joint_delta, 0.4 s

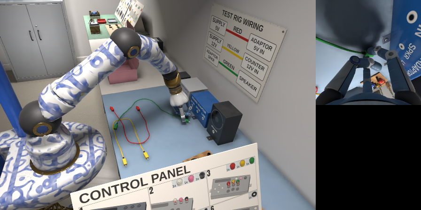R joints -9 51 20 86 -53 50 106, 620 128 16, 27 -30 -91, 62 -67 41, 15, tips 0 24 114, 11 0 142, -12 0 143. Torso joints 535. Base. Camera 231 -552 669, 27 75 -60, 95 -31 4

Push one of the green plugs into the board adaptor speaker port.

R522459518536485468420504t500500500i474499484m526499484 B500500500
